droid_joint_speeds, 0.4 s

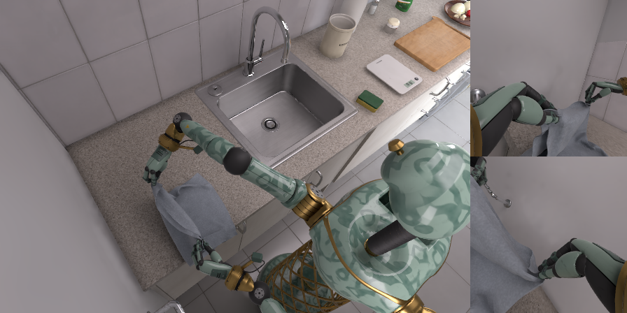R joints 131 44 -72 51 -85 91 73, 381 -520 1060, 38 8 -92, 88 27 38, 0, tips 12 35 106, 19 42 106, 3 40 105. L joints 74 -10 92 79 -4 22 -38, 367 -285 1046, -18 -93 -31, -91 28 -32, 0, tips 12 -34 106, 17 -44 106, 3 -42 106. Torso joints 684. Camera 453 -81 1867, -35 -39 -85, -80 60 5

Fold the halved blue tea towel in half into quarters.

[-0.04, 0.09, -0.07, -0.03, -0.11, 0.18, -0.26, 0.99, 0.000, 0.000, 0.000, 0.000, 0.000, 0.000, 0.000, 0.000, 0.000, -0.14, 0.03, -0.12, 0.14, -0.50, -0.02, -0.21, 1.00, 0.000, 0.000, 0.000, 0.000, 0.000, 0.000, 0.000, 0.000, 0.000, 0.000]
